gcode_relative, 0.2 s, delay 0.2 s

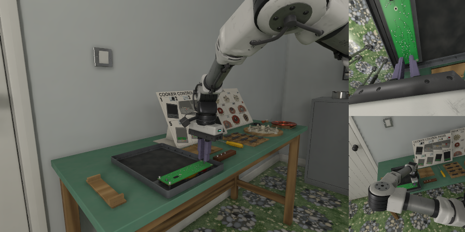R 672 -38 51, 5 -3 -100, 90 -44 6, 14. Base. Camera 529 595 299, 36 -92 -16, -93 -37 -2

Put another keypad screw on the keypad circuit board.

G91 G1 X-16.1 Y-43.9 Z-0.1 A0.6 B1.2 C0.1 S14.1
